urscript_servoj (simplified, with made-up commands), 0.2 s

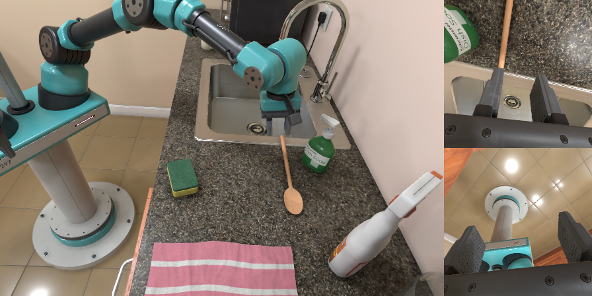R joints -15 16 104 -21 67 25, 542 -246 1136, 0 0 -100, 0 -100 0, 94. L joints -4 56 47 -23 69 -48, 843 299 1019, 18 2 -98, -83 -54 -16, 37. Camera 995 -255 1475, -35 61 -71, 82 57 8
right: servoj([-0.2653, 0.2825, 1.8165, -0.3694, 1.1635, 0.4333])
right: rq_move(0)
left: servoj([-0.0641, 0.9714, 0.8282, -0.4014, 1.1967, -0.8457])
left: rq_move(155)

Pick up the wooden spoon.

right: servoj([-0.2651, 0.2826, 1.8159, -0.3686, 1.1642, 0.4328])
left: servoj([-0.0421, 1.0642, 0.7151, -0.3994, 1.2022, -0.9037])
left: rq_move(162)
